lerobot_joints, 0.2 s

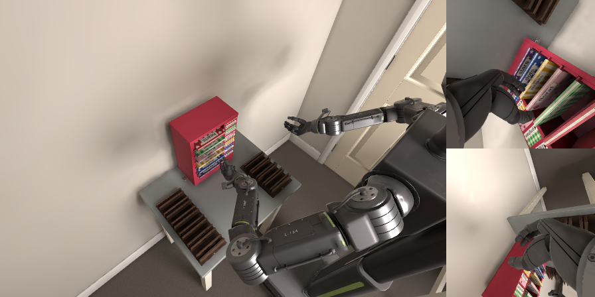R joints 26 57 -65 113 -12 -32 -112, 525 -179 233, 89 42 14, 16 0 -99, 29, tips 13 18 105, 20 61 106, 5 60 105, -8 33 55, -18 32 50. L joints 40 57 -81 106 -19 -33 -94, 554 209 220, 93 -34 14, -15 0 99, 40, tips 13 -13 105, 20 -66 106, 5 -65 105, -8 -34 55, -18 -32 50. Torso joints 853. Base. Camera 147 619 1076, 43 -42 -80, -67 -75 4
{"right_j1.pos": 26.4, "right_j2.pos": 56.8, "right_j3.pos": -65.1, "right_j4.pos": 112.5, "right_j5.pos": -11.7, "right_j6.pos": -31.6, "right_j7.pos": -112.2, "right_grip.pos": 36, "right_thumb_x.pos": 12.6, "right_thumb_y.pos": 18.4, "right_thumb_z.pos": 104.6, "right_index_x.pos": 20.4, "right_index_y.pos": 60.7, "right_index_z.pos": 105.5, "right_middle_x.pos": 5.4, "right_middle_y.pos": 59.9, "right_middle_z.pos": 105.1, "right_ring_x.pos": -8.0, "right_ring_y.pos": 33.3, "right_ring_z.pos": 55.1, "right_little_x.pos": -18.0, "right_little_y.pos": 32.4, "right_little_z.pos": 50.0, "left_j1.pos": 40.4, "left_j2.pos": 57.2, "left_j3.pos": -80.7, "left_j4.pos": 105.5, "left_j5.pos": -18.8, "left_j6.pos": -32.5, "left_j7.pos": -94.4, "left_grip.pos": 50, "left_thumb_x.pos": 12.7, "left_thumb_y.pos": -13.2, "left_thumb_z.pos": 104.6, "left_index_x.pos": 20.5, "left_index_y.pos": -66.4, "left_index_z.pos": 105.6, "left_middle_x.pos": 5.0, "left_middle_y.pos": -65.1, "left_middle_z.pos": 104.9, "left_ring_x.pos": -7.9, "left_ring_y.pos": -33.8, "left_ring_z.pos": 55.3, "left_little_x.pos": -18.0, "left_little_y.pos": -32.3, "left_little_z.pos": 49.6, "t1.pos": 853.3, "forward.pos": 0.0, "left.pos": 0.0, "turn_left.pos": 0.0}

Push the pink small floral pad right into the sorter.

{"right_j1.pos": 26.5, "right_j2.pos": 56.7, "right_j3.pos": -65.1, "right_j4.pos": 112.4, "right_j5.pos": -11.6, "right_j6.pos": -31.6, "right_j7.pos": -112.3, "right_grip.pos": 36, "right_thumb_x.pos": 12.8, "right_thumb_y.pos": 18.7, "right_thumb_z.pos": 104.1, "right_index_x.pos": 20.3, "right_index_y.pos": 60.6, "right_index_z.pos": 105.5, "right_middle_x.pos": 5.4, "right_middle_y.pos": 60.0, "right_middle_z.pos": 105.2, "right_ring_x.pos": -8.0, "right_ring_y.pos": 33.3, "right_ring_z.pos": 55.2, "right_little_x.pos": -17.9, "right_little_y.pos": 32.4, "right_little_z.pos": 50.0, "left_j1.pos": 34.7, "left_j2.pos": 61.3, "left_j3.pos": -79.8, "left_j4.pos": 113.1, "left_j5.pos": -24.8, "left_j6.pos": -36.3, "left_j7.pos": -91.3, "left_grip.pos": 49, "left_thumb_x.pos": 12.8, "left_thumb_y.pos": -13.5, "left_thumb_z.pos": 104.2, "left_index_x.pos": 20.3, "left_index_y.pos": -65.7, "left_index_z.pos": 105.7, "left_middle_x.pos": 5.0, "left_middle_y.pos": -65.2, "left_middle_z.pos": 104.9, "left_ring_x.pos": -7.9, "left_ring_y.pos": -33.8, "left_ring_z.pos": 55.4, "left_little_x.pos": -17.8, "left_little_y.pos": -32.4, "left_little_z.pos": 49.4, "t1.pos": 853.3, "forward.pos": -0.1, "left.pos": 0.0, "turn_left.pos": 0.0}
